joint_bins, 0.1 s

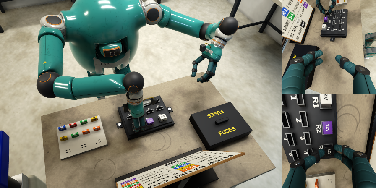R joints 106 36 -63 84 -99 97 -109, 548 -13 65, 11 0 -99, 99 -2 11, 23, tips 0 -20 144, 12 21 146, -12 21 146. L joints 43 68 17 111 -80 97 -140, 466 303 152, 28 -56 -78, -96 -10 -27, 32, tips 0 25 145, 12 -24 147, -12 -24 147. Torso joints 415. Base. Camera 948 -156 814, -57 23 -79, 35 94 1

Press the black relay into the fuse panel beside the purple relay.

128 129 129 130 129 129 128 43 128 129 130 128 125 129 128 125 129 128 128 128 128 128 128 128 66 128 128 128 128 128 128 128 128 128 128 128 128 128
